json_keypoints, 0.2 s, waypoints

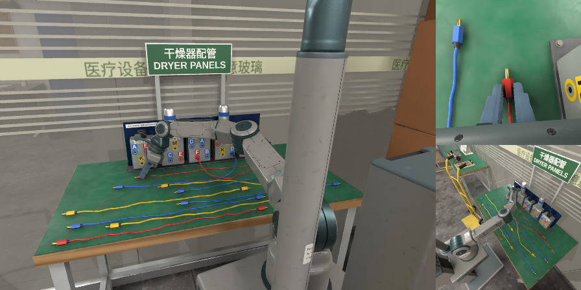R 734 258 17, 10 48 -87, 99 -15 3, 14. Camera -305 373 535, 85 -38 -36, -41 -91 1
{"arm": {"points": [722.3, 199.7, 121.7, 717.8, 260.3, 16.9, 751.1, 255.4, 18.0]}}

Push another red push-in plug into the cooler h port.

{"arm": {"points": [722.2, 199.9, 121.7, 724.5, 259.4, 17.1, 744.2, 256.5, 17.8]}}
